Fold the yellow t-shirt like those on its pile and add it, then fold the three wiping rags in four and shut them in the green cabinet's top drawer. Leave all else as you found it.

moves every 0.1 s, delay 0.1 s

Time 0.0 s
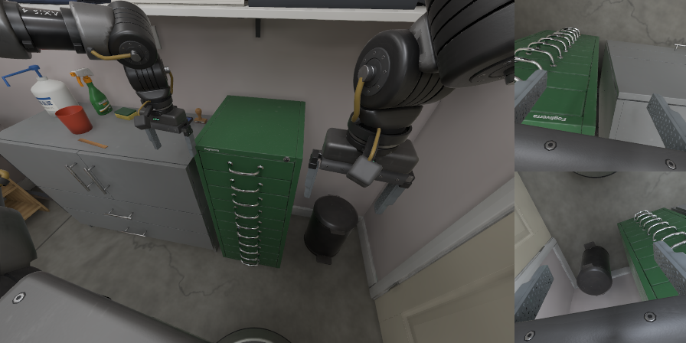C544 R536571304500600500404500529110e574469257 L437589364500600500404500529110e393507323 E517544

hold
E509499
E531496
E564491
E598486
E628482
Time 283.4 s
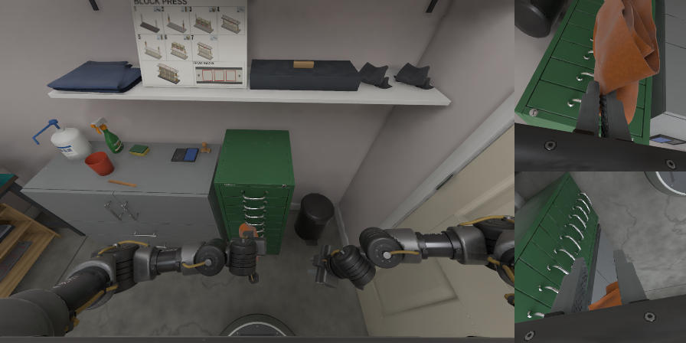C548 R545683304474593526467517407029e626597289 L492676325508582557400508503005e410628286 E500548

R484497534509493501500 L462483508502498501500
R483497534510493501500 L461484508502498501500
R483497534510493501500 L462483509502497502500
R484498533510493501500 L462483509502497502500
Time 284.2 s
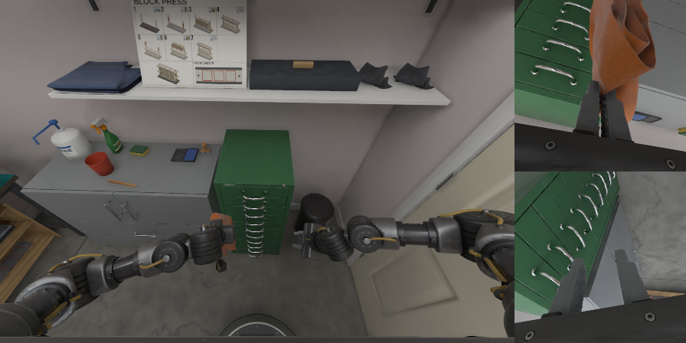C548 R533682328466585541482537409032e620599294 L465665331502580560400505497005e391626276 E500548

R480499533510494501500 L466483510503498502500
R477502533510496500500 L471485509503498502500
R474504532510497500500 L474486510504498502500
R473505533509497499500 L474486510505499502500
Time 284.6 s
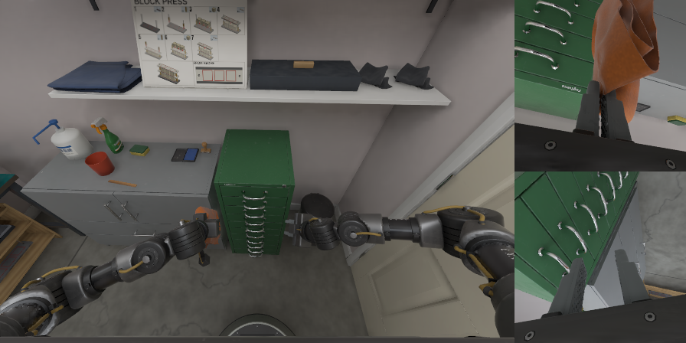C548 R526682340462578549488549413032e614602297 L453659334499578563400502495005e384626268 E500548

R473505533509497499500e471509513 L473487510505499502500
R473504534510497499500e470507514 L472487510505499502500
R474504532510497499500e470507512 L473487509504499502500
R474504533510497500500e469508510 L473486509504499502500
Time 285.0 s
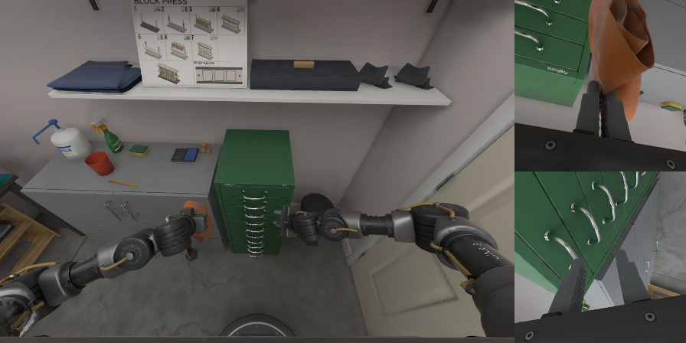C548 R516684353461572557492559420032e604605301 L443654337496573568400500494005e376620268 E500548

R474504532510497500500e467508509 L474486508504499502500e488497483
R474505532510497499500 L473486509504499502500e489497483
R473504532509497499500 L474486509504499502500e492500481
R475504530509498499500 L475487509504499502500e494502481
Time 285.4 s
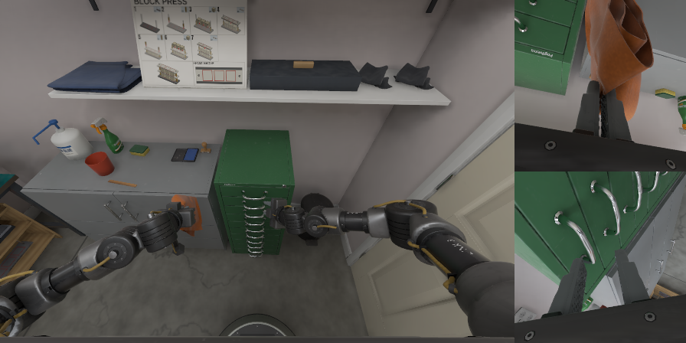C548 R506686365459565564496569427032e591608305 L433649341493570571400498493005e371618262 E500548

R483502520506499500500 L483491507e498504485
R493501508 L492496503
hold
R502500499500500500500
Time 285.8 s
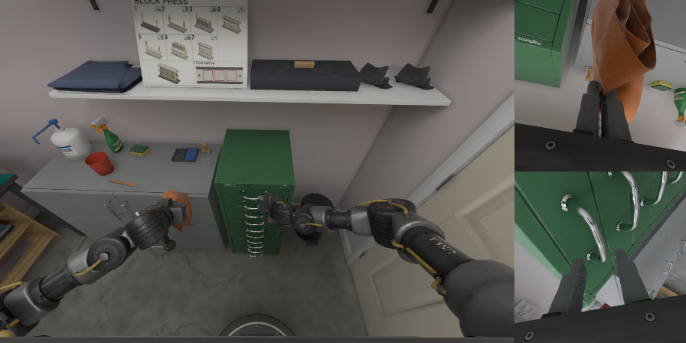C548 R500686372458561567497573432032e582610307 L428647343492568573400497492005e371620256 E500548

hold
hold
hold
hold
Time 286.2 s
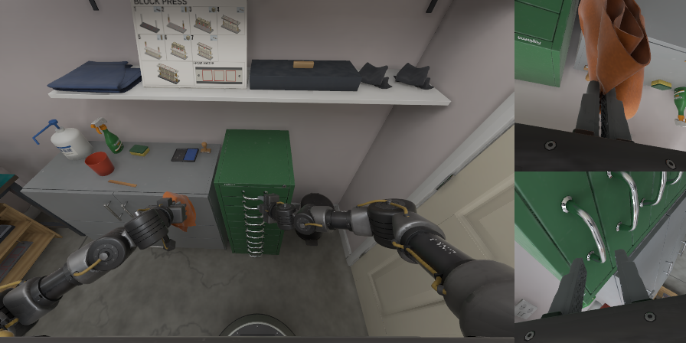C548 R500687372458561567497573432032e582610307 L428646343492568573400497492005e370619256 E500548

hold
hold
hold
hold
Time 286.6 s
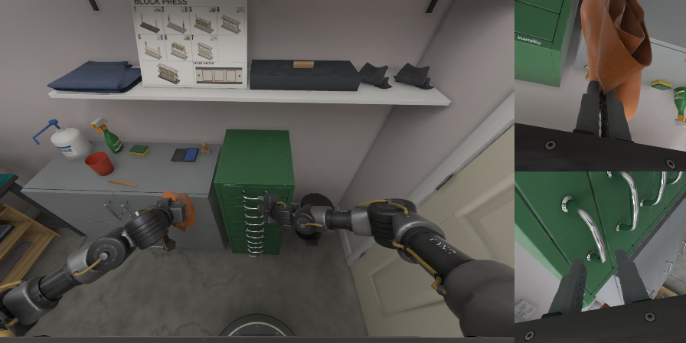C548 R500687372458561567497573432032e582610307 L428646343492568573400497492005e370619257 E500548

hold
hold
hold
hold
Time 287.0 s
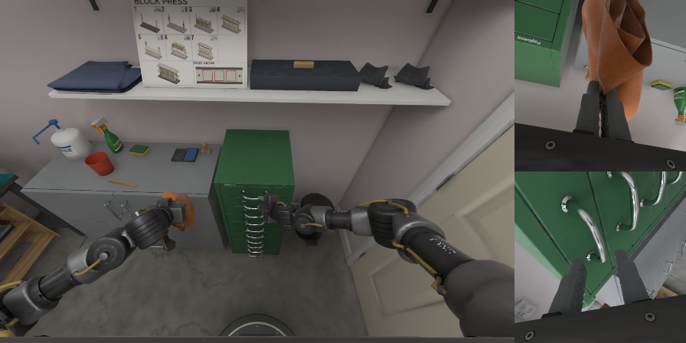C548 R500687372458561567497573432032e582610307 L428646343492568573400497492005e370619257 E500548

hold
hold
hold
hold
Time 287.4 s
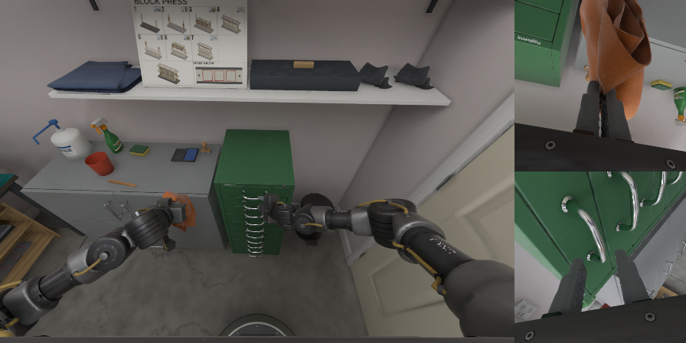C548 R500687372458561567497573432032e582610307 L428646343492568573400497492005e370619257 E500548

hold
hold
R497504504
R494508509
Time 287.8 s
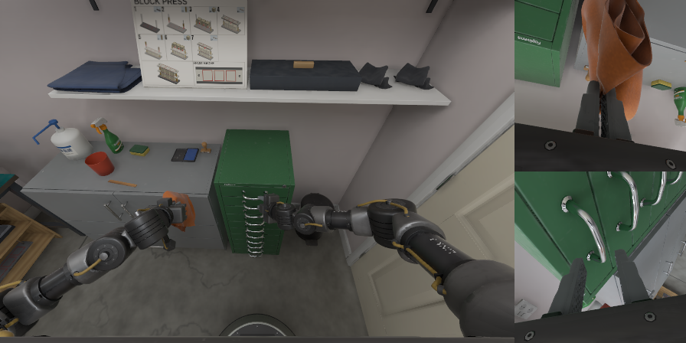C548 R500687372458561567497573432032e582610307 L428646343492568573400497492005e370619257 E500548

R491511512
R492511513
R492511512
R492510512
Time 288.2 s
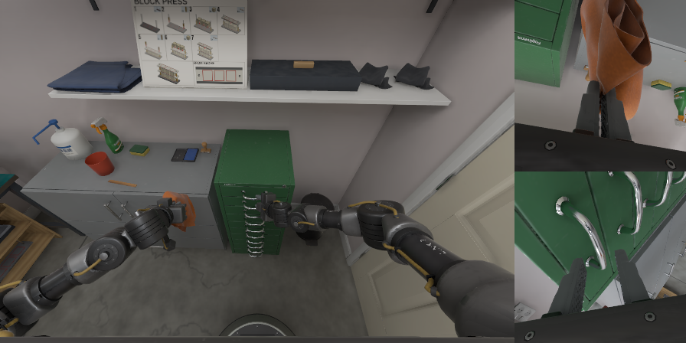C548 R497691377458561567497573432032e574612307 L428646343492568573400497492005e370619257 E500548

R492510512
R492511512
R492511512
R493510511
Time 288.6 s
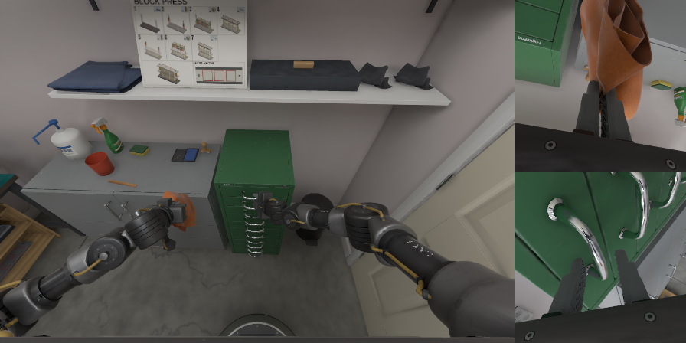C548 R494695381458561567497573432032e567614306 L428646343492568573400497492005e370619257 E500548

R495506508
hold
hold
hold
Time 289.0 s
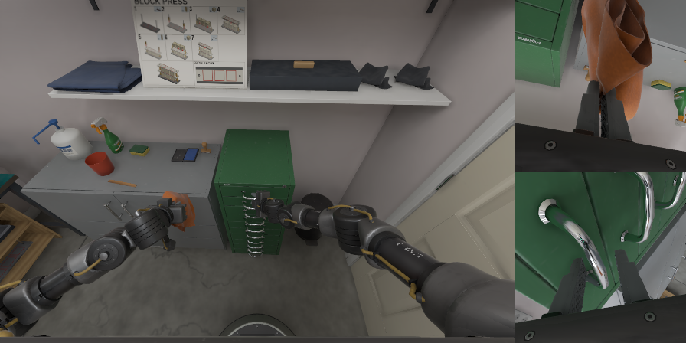C548 R492697383458561567497573432032e560615305 L428646343492568573400497492005e370619257 E500548

hold
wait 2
R500500500501500500467
hold
hold
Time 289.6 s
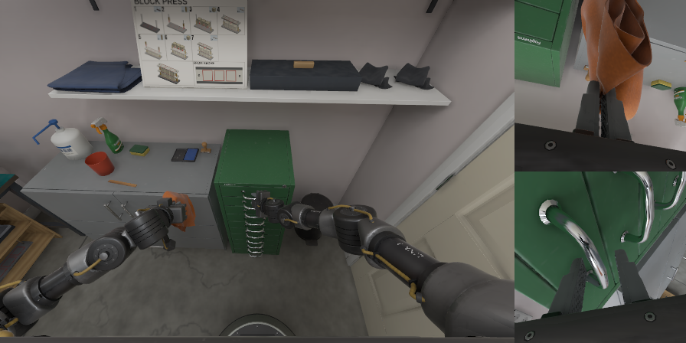C548 R493697384458560568497574433026e560615305 L428646343492568573400497492005e370619257 E500548

hold
hold
hold
hold
hold
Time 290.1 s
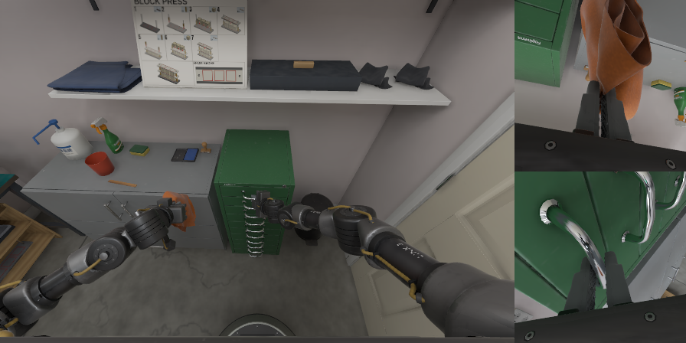C548 R492697384458560568497574433011e560615305 L428646343492568573400497492005e370619257 E500548

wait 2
R501500498
R500500497
R500500496
R500500495
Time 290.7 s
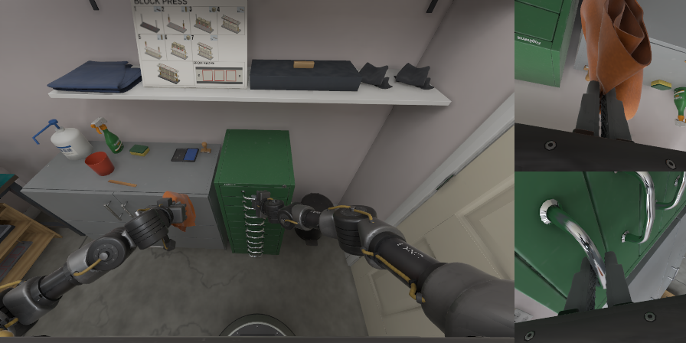C548 R493697383458560568497574433011e561615305 L428646342492568573400497492005e370619256 E500548

R500500494
R500500493
R500500492
R500500491
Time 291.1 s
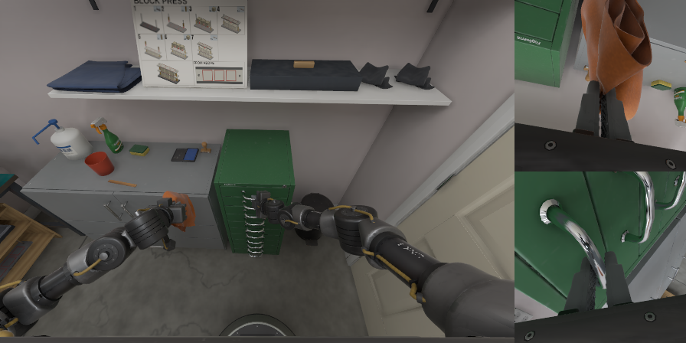C548 R493697383458560568497574433011e561615304 L428647342492568573400497492005e370619256 E500548

hold
R500500491
hold
hold
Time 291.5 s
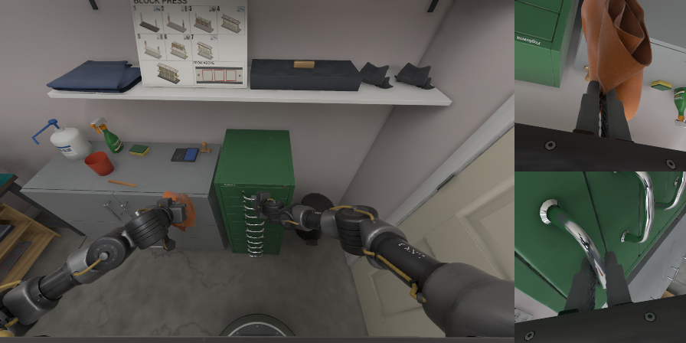C548 R493697382458560568497574433011e562615304 L428647342492568573400497492005e370619256 E500548

hold
R500500490
R500500489
R500500488
R500500487
hold
R500500487
hold
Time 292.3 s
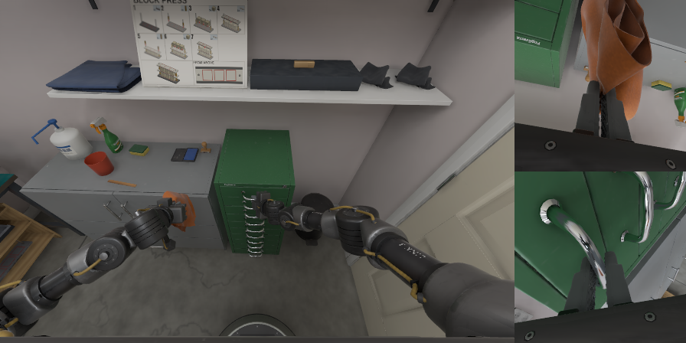C548 R493697382458560568497574433011e562615304 L428647342492568573400497492005e370619255 E500548

hold
R500500486
R500500485
R500500484
R500500484
R500500485
hold
